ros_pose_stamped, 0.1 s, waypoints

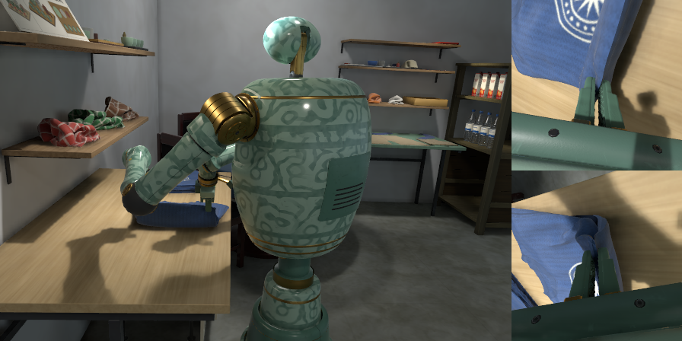R 388 47 894, 31 -25 -92, -71 58 -40, 7. L 539 223 894, 32 -26 -91, -72 57 -41, 6. Base. Camera -702 827 1397, 71 -65 -26, -67 -74 5
right_pose: {position: {x: 0.3878, y: 0.0469, z: 0.8936}, orientation: {x: -0.421, y: 0.884, z: -0.181, w: 0.088}}
right_gripper: {position: 0.0065}
left_pose: {position: {x: 0.5387, y: 0.2232, z: 0.8940}, orientation: {x: -0.426, y: 0.880, z: -0.188, w: 0.088}}
left_gripper: {position: 0.0064}
base: {forward: 0.0000, left: 0.0000, turn_left: 0.000}

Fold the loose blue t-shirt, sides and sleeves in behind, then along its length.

right_pose: {position: {x: 0.3647, y: 0.0684, z: 0.8639}, orientation: {x: -0.421, y: 0.882, z: -0.187, w: 0.097}}
right_gripper: {position: 0.0055}
left_pose: {position: {x: 0.5158, y: 0.2456, z: 0.8656}, orientation: {x: -0.425, y: 0.878, z: -0.199, w: 0.091}}
left_gripper: {position: 0.0050}
base: {forward: 0.0002, left: -0.0002, turn_left: 0.000}
